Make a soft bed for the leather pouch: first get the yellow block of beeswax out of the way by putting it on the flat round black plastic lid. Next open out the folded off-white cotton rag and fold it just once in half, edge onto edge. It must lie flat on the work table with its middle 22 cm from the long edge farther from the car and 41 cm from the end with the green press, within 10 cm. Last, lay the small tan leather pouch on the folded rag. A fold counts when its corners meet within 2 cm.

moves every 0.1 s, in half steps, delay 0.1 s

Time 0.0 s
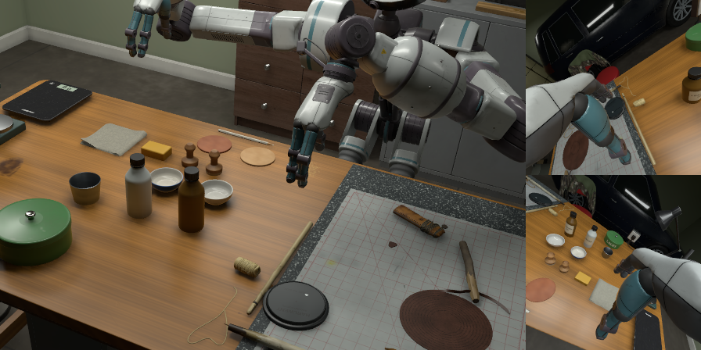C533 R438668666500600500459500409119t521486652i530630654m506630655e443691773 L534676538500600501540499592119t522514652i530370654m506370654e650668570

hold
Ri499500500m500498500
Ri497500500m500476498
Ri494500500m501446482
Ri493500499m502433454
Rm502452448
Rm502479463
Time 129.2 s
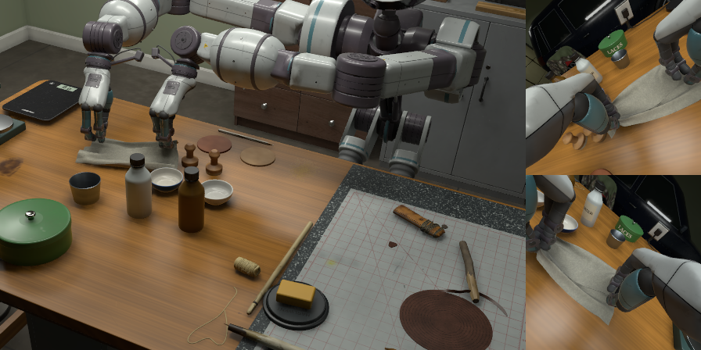C533 R406722635500600498483498402002t522546653i530568655m506568654e442669770 L451719625500600499528501596000t520453654i529437655m506438654e566662608

R500488500t500501500i500498500m500499500
R498494500t501510496i500492497m500497498
Rt502519493i499487495m500493497
Rt502524490i499484493m500492496
Rt502515495i499489496m500496499
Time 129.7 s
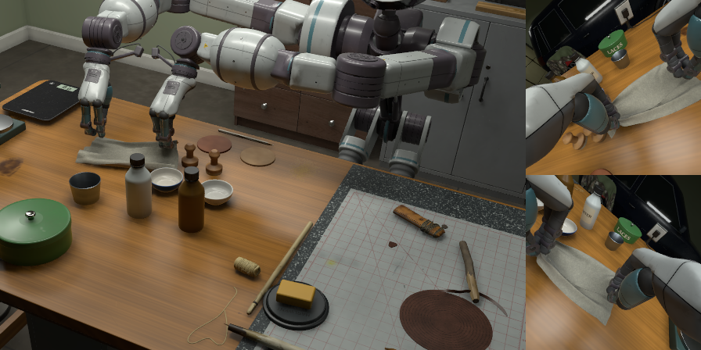C533 R405719635500600498483498402000t521551652i530564655m506563653e442667770 L451719625500600499528501596000t520453654i529437655m506438654e566662608

R500500500500502500500t502510497i500492497m500499500
R500500500500504500500t501500498i501501499m500507501
R500502502502506500500t500483501i501515501m499519502
R500504502502506500500t501479501i501521501m499524501
R500504504t500476501i500522501m501516500
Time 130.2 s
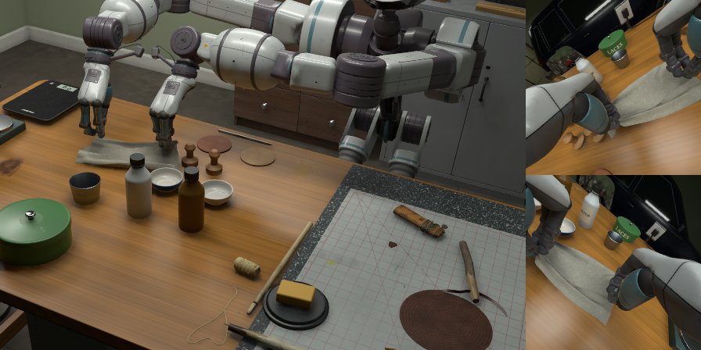C533 R405719635500600498480498402000t521549652i530568654m505568654e442667770 L451719625500600499528501596000t520453654i529437655m506438654e566662608

R500506504t500486500m501512500
R501508506i499506499
R500510504
R500510504m500501500
R500508504t500501500i500499500
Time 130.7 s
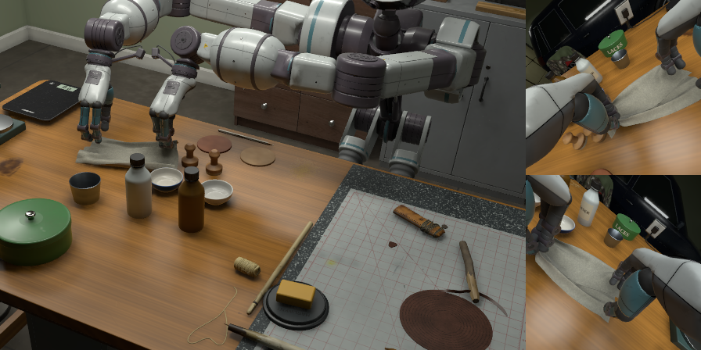C533 R405721636500600499478499402043t521526653i530590655m506589654e442671771 L451719625500600499528501596000t520453654i529437655m506438654e566662608

R500508504i500499500
R500510504
R500510502
R500510502
R498508502
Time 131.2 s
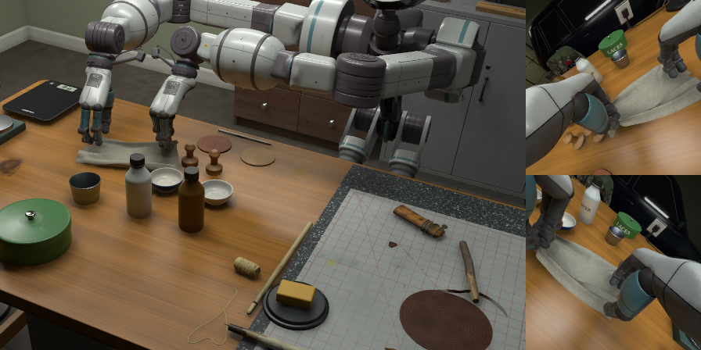C533 R405724637500600499478499402042t521527653i530589655m506589654e442677772 L451719625500600499528501596000t520453654i529437655m506438654e566662608

R500510500
R500510500
R500510500
R500510500
R500510500
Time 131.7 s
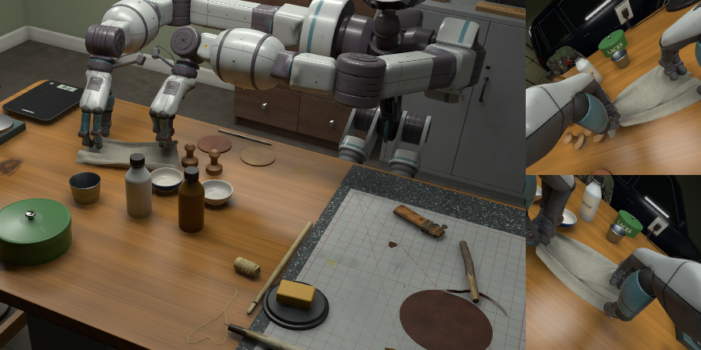C533 R405726637500600499478499402042t521527653i530589655m506589654e442680772 L451719625500600499528501596000t520453654i529437655m506438654e566662608

R500510500
hold
hold
Rt500501500i500498500m500498500
Rt500504500i500495500m500496500
Ri500495500m500496500
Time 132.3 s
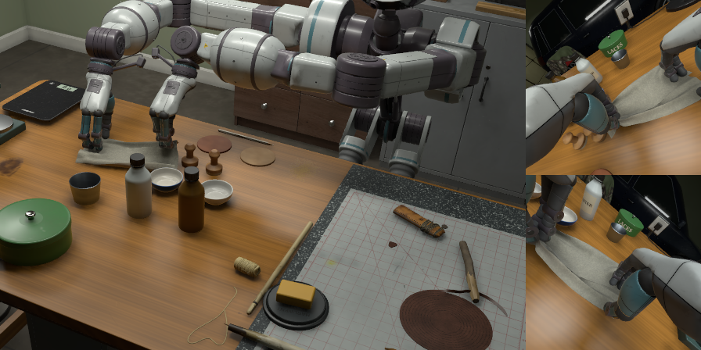C533 R405727637500600499479499402040t521527653i530588655m506588654e442681772 L451719625500600499528501596000t520453654i529437655m506438654e566662608

Ri500495500m500496500
Rt500503500i500495500m500496500
Rt500503500i500495500m500496500
Ri500494500m500496501
Rt500504501i500494500m500496501
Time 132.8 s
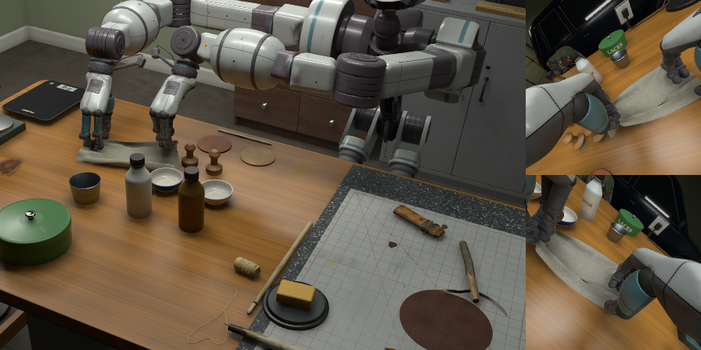C533 R405727637500600499479499402029t521532653i530580655m506582654e442681772 L451719625500600499528501596000t520453654i529437655m506438654e566662608

Rt500504500i500494500m500496500
Rt500505500i500494500m500495500
Rt500506500i500494500m500495500
Ri500494500m500495500
Rt500505500i500493500m500495500
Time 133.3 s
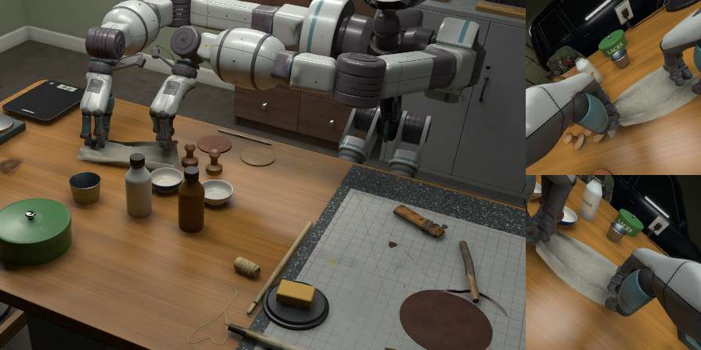C533 R405727637499600499479499402014t521538653i530571655m506575654e442681772 L451719625500600499528501596000t520453654i529437655m506438654e566662608

Rt500506500i500493500m500495500
Rt500506500i500493499m500495500
Rt500506500i500493499m500495500
Rt500506500m500495500
Rt500507499m500495500
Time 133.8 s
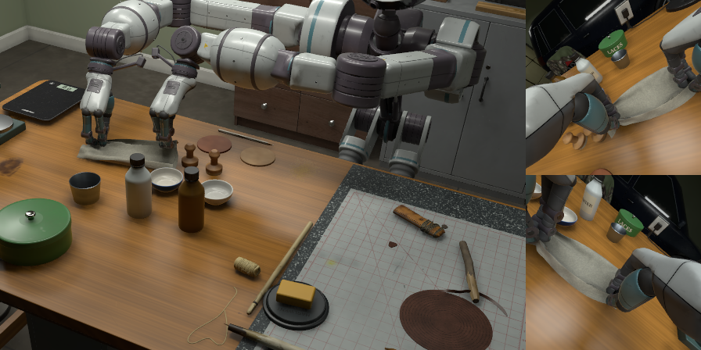C533 R405727637500600499478499402001t521544654i530564655m506567654e442681772 L451719625500600499528501596000t520453654i529437655m506438654e566662608

Rt500503499m500495500
Rt500506498m500499499
Rt501515495i499490496m500497498
Rt502525492i499485494m500495497
Rt503530489i498482492m501493496
hold
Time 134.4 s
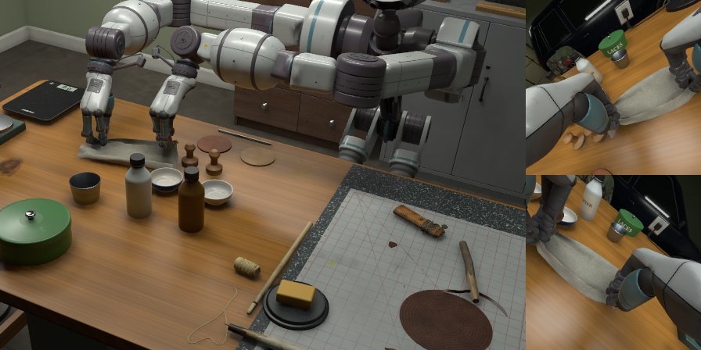C533 R405727637500600499478499402000t521544654i530561654m506564654e442680772 L451719625500600499528501596000t520453654i529437655m506438654e566662608

Ri496487494
Ri494490496
Ri495489495
Rt506526490i499485493
hold
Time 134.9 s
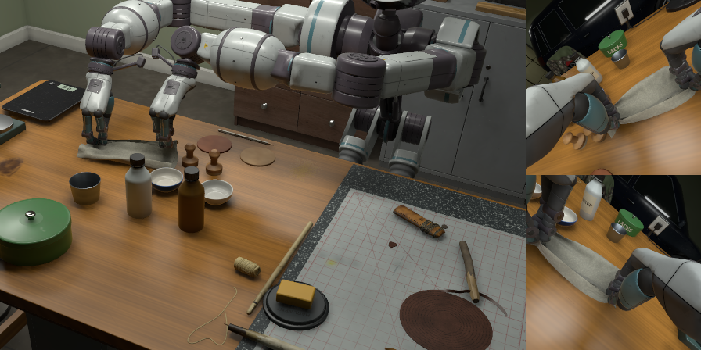C533 R405727637500600499478499402000t519547654i530559654m506564654e442681772 L451719625500600499528501596000t520453654i529437655m506438654e566662608

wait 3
Rt508528490
R500502500
R500496500
R500492500
R500486500
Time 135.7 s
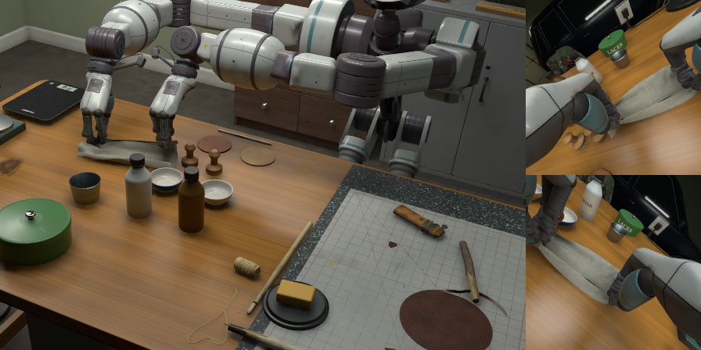C533 R405727637500600499478499402000t516545654i526558653m506564654e442681772 L451719625500600499528501596000t520453654i529437655m506438654e566662608

R500484500
R500480500
R498480500
R498480500
R500482500e498504502
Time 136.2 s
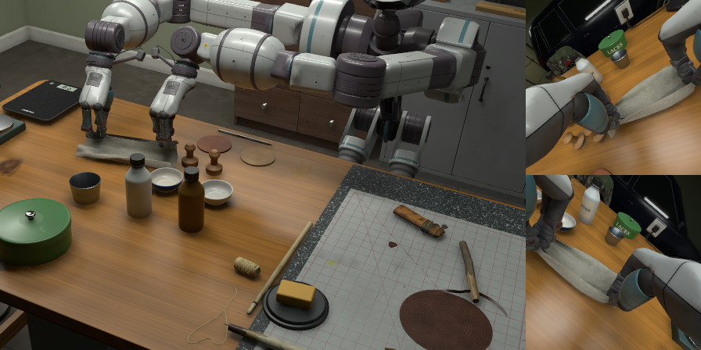C533 R405722637500600499478499402000t516545654i526558653m506564654e442677772 L451719625500600499528501596000t520453654i529437655m506438654e566662608

R500484500e498510502
R500490500e500500502
R500492500e498494502
Re500498500
hold
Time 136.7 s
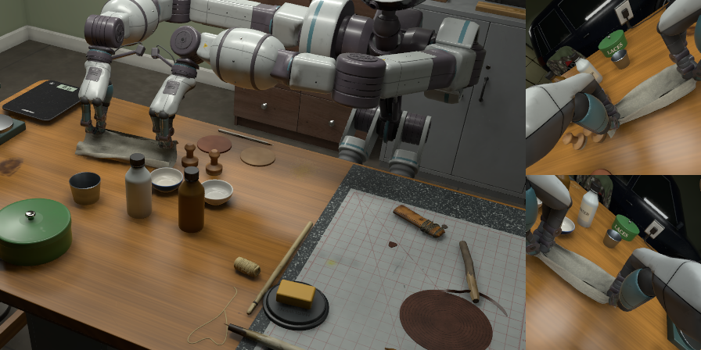C533 R405719637500600499478499402000t516545654i526558653m506564654e442677772 L451719625500600499528501596000t520453654i529437655m506438654e566662608

hold
hold
hold
R496478498 L495480492500502500500
R490456499e502452496 L490458483500506500500
R488440497 L487442475500510500500
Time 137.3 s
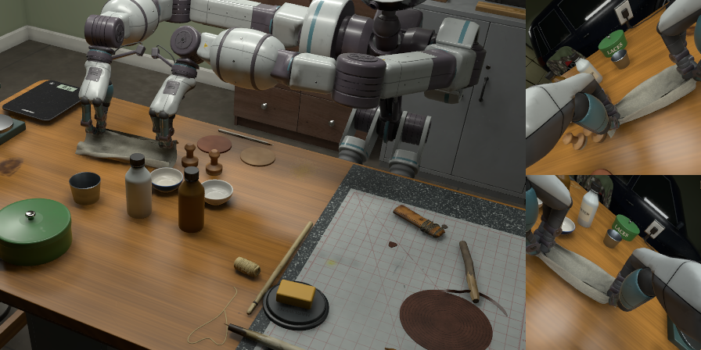C533 R405718637500600499479499402000t516545654i526558653m506564654e442676771 L451718624500600499529501596000t520453654i529437655m506438654e566662608

R488434497500502500500 L487438473500512500500e506468501
R483434494 L483436474500512500500e506468503
R481434490 L481436472500512500500e503470506
R480434486500502500500 L483438472500512500500e506474503
R480436484 L483436472500512500500e505476506
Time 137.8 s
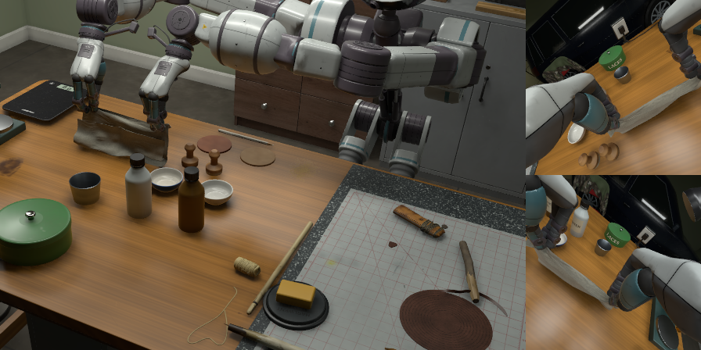C533 R402701636500600499478499402000t516545654i526558653m506564654e443659768 L446702618500600500538500592000t520453654i529437655m506438654e568654609

R480436480 L483436470500512500500e503468510
R478438478502502500500 L483438472500512500500e504452516
R475440476 L481436472498510500500e502448522
R475438476 L481436470498510500500
R475440476 L481438470500512500500
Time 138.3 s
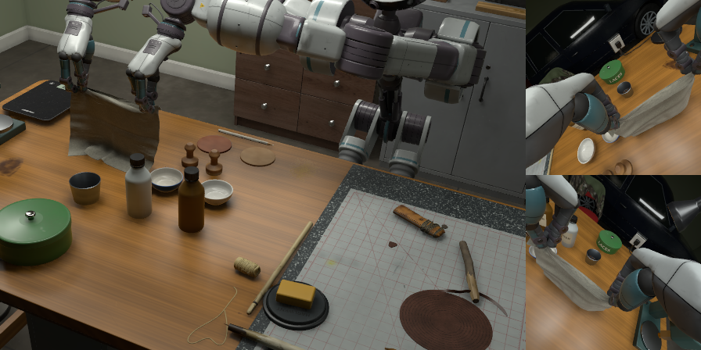C533 R397685630501600500476500403000t516545654i526558653m506564654e445642760 L441686611500600500548500588000t520453654i529437655m506438654e567644613

R477442476500502502500 L481440470500512502500
R480450478 L485448473500510502500
R484460484 L490458479500508500500
R489478491 L495476486
hold
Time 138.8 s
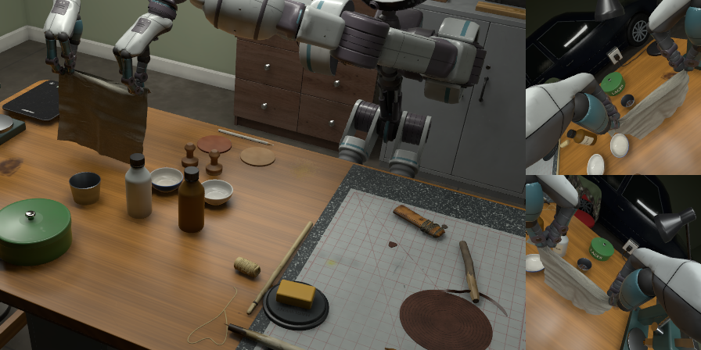C533 R392671624500600500475500403000t516545654i526558653m506564654e447632750 L437671605500600501556499583000t520453654i529437655m506438654e565640618

R494502503
hold
hold
hold
hold
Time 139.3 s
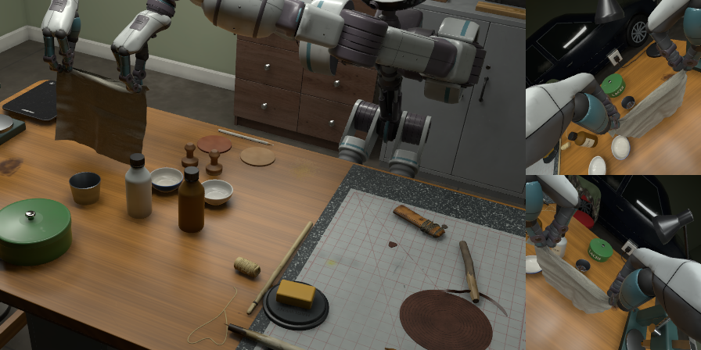C533 R392670624500600500475500403000t516545654i526558653m506564654e447631749 L436670604500600500556500583000t520453654i529437655m506438654e564640618

hold
hold
hold
hold
hold
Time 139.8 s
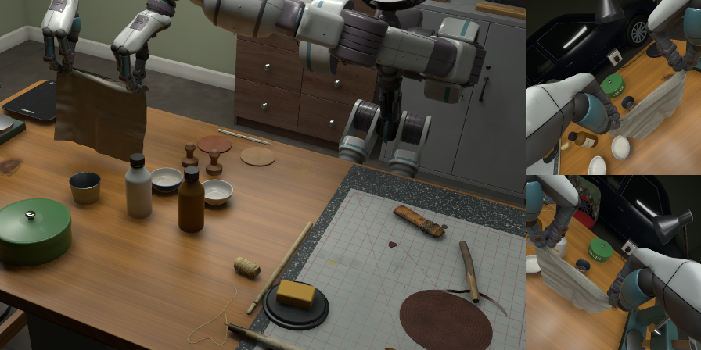C533 R392670624500600500475500403000t516545654i526558653m506564654e447632749 L436670604500600500556500583000t520453654i529437655m506438654e564640618

hold
hold
hold
hold
hold
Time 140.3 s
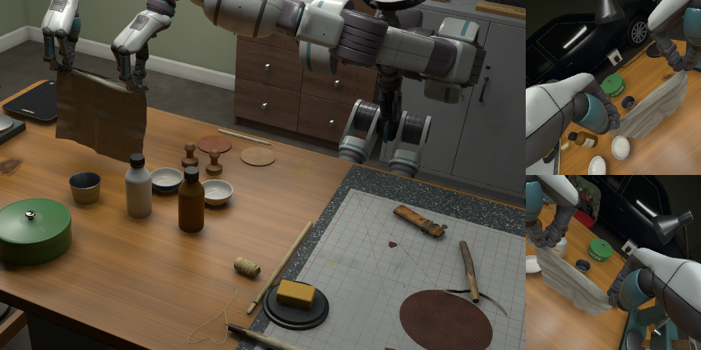C533 R392670624500600500475500403000t516545654i526558653m506564654e447632749 L436670604500600500556500583000t520453654i529437655m506438654e564640618

hold
hold
hold
R499524506500498500500 L504522500498502500500
R501548510502496500500 L505546506500504500500e514516476
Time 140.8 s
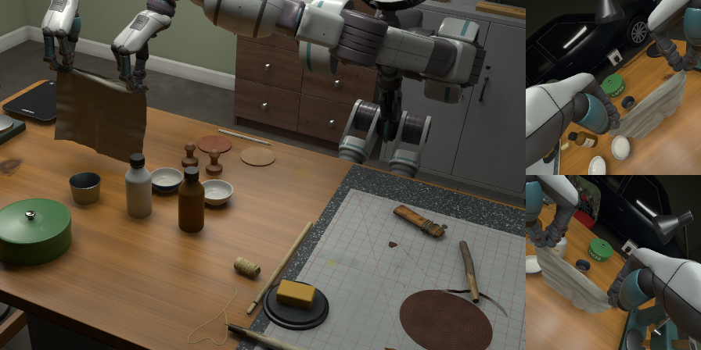C533 R392670624500600500475500403000t516545654i526558653m506564654e447632749 L436670604500600500556500583000t520453654i529437655m506438654e564640618

R504572522504496500500 L510572517502504498500e517522470
R510584535504496500500 L517584530504504496500
R522586556508496497500 L526586552507504493500
R528580572512498497500 L533580565509502493500
R530574577512498497500 L536576573509500493500e508526479
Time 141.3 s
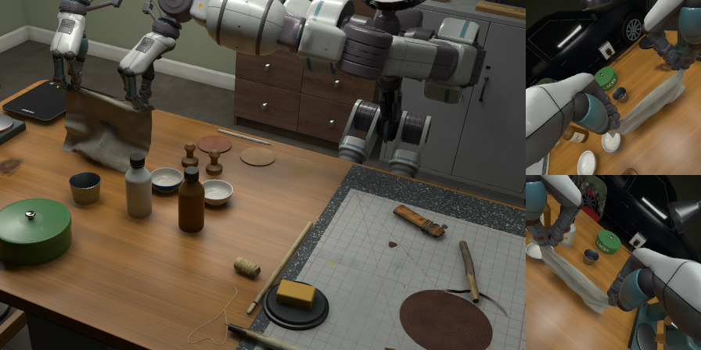C533 R395687631501600503478503402000t516545654i526558653m506564654e445642758 L439687611502600502559497581000t520453654i529437655m506438654e568646611

R532574575512498497500 L536574573511500491500e508528483
R529564567512500499500 L531564565509500491500e503522490
R524554558512500499500e491628533 L528554555509500493500
R524542554512498499500e492652515 L528544551507500493500
R524542556512498497500e498656502 L530540553507500493500
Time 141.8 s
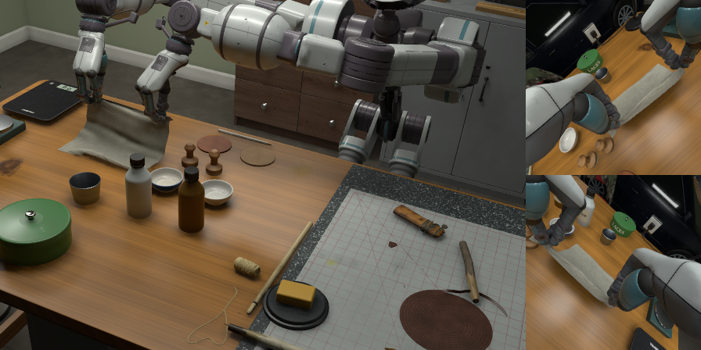C533 R403703649502599512478512403000t516545654i526558653m506564654e443669772 L447703629507599510559488580000t520453654i529437655m506438654e569653607

R524540560510500497500e508634503 L528540557507500493500
R525542564512500499500e517614508 L531540561507500493500
R527542566512500499500 L533542563507500493500
R524538560512500499500 L530540557507500493500
R519536548510500499500 L523538544507500493500
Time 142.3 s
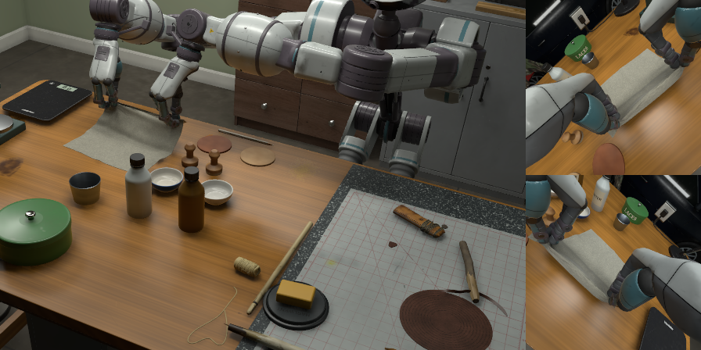C533 R410713664504598519479519404000t516545654i526558653m506564654e445706773 L454713645511598516558480579000t520453654i529437655m506438654e569657607

R509534525 L512536521504500496500
R498534504500500500500 L504536502498500500500
R493534493 L501536490496500502500
R493530491494498503500 L501532488494500503500e504504496
R496522496488498503500 L501524492491500507500
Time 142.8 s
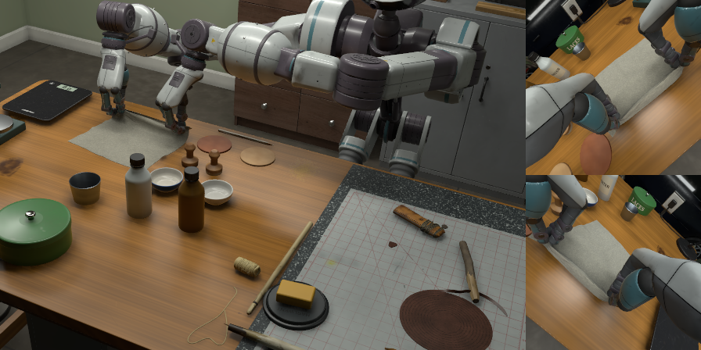C533 R412722670505598521479522405000t516545654i526558653m506564654e449717775 L457722650513598517558479579000t520453654i529437655m506438654e568662606

R498516502480500504500 L504516498483500512500
R498512504474500505500 L506514501479500514500
R498512504475500507500e526550501 L506512501479500514500e502508496
R496512502479500506500e535560504 L504512500481500512500e501522494
R496508502484500504500e528550497 L504510500487500509500e500522496
